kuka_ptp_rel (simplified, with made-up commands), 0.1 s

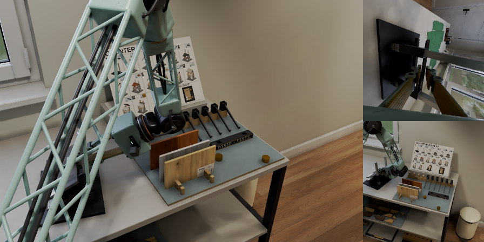R joints 50 45 116 55 74 104, 584 -240 122, 31 84 -44, 10 43 90, 18. Torso joints 43. Base. Camera -311 -94 809, 73 -44 -53, -50 -86 2

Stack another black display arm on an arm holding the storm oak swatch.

PTP_REL {A1 0.86, A2 -0.22, A3 -0.74, A4 -0.95, A5 0.80, A6 0.60}
GRIP(23.2)
